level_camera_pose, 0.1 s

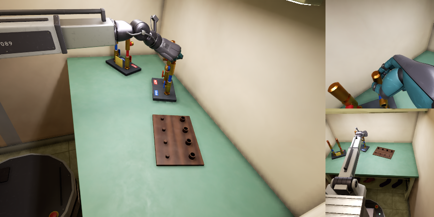R 113 353 829, 32 66 68, 91 0 -42, 17, tips 18 30 122, 24 62 123, 7 63 122, -8 29 64, -17 30 57. Base. Camera 605, 10 64 76, 99 -15 0
R528588457532566568591500458017t500500500i500500500m500500500r500500500l500500500 B500500500

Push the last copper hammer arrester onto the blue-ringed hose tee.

R528590458531568567590501457003t500527489i497486496m499486494r500501499l501500501
